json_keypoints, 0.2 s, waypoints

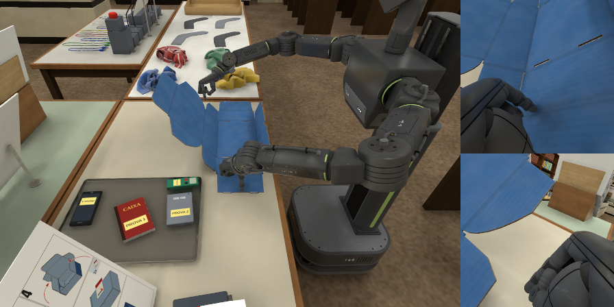R 678 -230 51, 11 50 -86, 92 27 28, 0, tips 18 37 67, 15 40 105, 5 37 62, -8 33 56, -19 33 50. L 564 237 13, 1 -1 -100, -52 85 -2, 54, tips 12 7 104, 12 -82 106, 5 -37 56, -8 -34 50, -18 -34 45. Base. Camera 596 844 642, -2 -76 -65, -100 2 1
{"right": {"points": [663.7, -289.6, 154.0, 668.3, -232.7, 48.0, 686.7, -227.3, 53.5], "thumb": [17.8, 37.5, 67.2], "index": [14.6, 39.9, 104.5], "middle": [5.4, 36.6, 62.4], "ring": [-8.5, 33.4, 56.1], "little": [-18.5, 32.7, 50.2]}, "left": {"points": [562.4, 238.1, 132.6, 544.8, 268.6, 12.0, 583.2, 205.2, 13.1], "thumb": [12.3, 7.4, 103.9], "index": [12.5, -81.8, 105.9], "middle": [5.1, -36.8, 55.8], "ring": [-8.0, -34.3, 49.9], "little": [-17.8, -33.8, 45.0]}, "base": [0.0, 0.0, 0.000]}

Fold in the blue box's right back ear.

{"right": {"points": [655.5, -255.8, 130.7, 661.9, -192.4, 28.6, 680.3, -187.4, 34.8], "thumb": [17.7, 37.5, 67.1], "index": [14.6, 39.0, 104.7], "middle": [5.3, 37.1, 62.8], "ring": [-8.6, 33.1, 56.4], "little": [-18.9, 32.7, 50.9]}, "left": {"points": [561.0, 241.9, 116.0, 547.5, 264.3, -4.8, 578.1, 213.6, -3.1], "thumb": [12.3, -5.0, 105.8], "index": [12.5, -73.5, 106.7], "middle": [5.1, -36.7, 54.6], "ring": [-9.0, -34.7, 48.6], "little": [-17.6, -33.8, 44.3]}, "base": [0.0, -0.1, 0.000]}
